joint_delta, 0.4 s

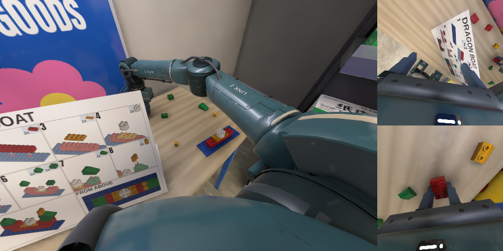R joints 92 10 -102 41 -80 84 -109, 627 -128 30, 0 -1 -100, 65 76 0, 31. L joints 152 50 -113 97 131 -112 87, 355 268 356, 0 1 -100, 65 -76 -1, 110. Torso joints 284. Base. Head -33 45. Camera 98 -44 415, 60 -38 -70, -54 -84 0

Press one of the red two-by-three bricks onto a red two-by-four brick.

R571686466845508477756469 L501498501496501497499500 T498 B500500500 E500500
